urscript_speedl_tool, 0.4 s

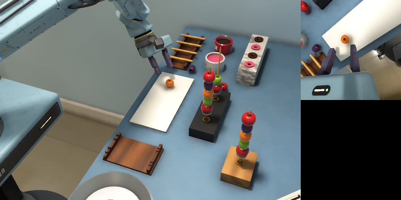R -8 670 861, 37 83 -42, -75 -1 -66, 40. Camera 740, -4 68 73, 100 5 0

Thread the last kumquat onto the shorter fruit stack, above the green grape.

speedl(in_tool([-0.003, 0.000, 0.023, 0.00, 0.00, 0.00]), a=5)
rq_move(115)
